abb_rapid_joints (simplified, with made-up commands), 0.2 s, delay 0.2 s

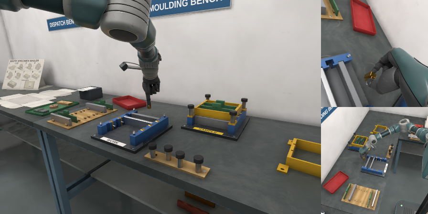R joints 72 50 -94 79 84 -33 -6, 631 -200 109, 1 0 -100, 81 58 1, 5, tips 15 32 124, 16 59 125, 7 45 63, -10 42 56, -22 42 51. Torso joints 790. Base. Camera -46 -713 347, 79 53 -30, 54 -84 -3
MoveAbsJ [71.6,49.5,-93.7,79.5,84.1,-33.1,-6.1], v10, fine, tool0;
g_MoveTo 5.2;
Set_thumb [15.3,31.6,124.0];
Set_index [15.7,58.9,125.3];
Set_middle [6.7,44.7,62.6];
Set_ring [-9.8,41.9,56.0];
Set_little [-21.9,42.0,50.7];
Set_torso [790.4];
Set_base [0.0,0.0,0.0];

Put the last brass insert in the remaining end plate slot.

MoveAbsJ [67.8,46.8,-85.7,77.6,105.6,-46.8,-49.7], v200, fine, tool0;
g_MoveTo 0.0;
Set_thumb [16.8,42.7,121.0];
Set_index [16.9,48.9,121.9];
Set_middle [6.6,44.9,63.3];
Set_ring [-10.8,43.7,55.2];
Set_little [-21.3,41.2,51.4];
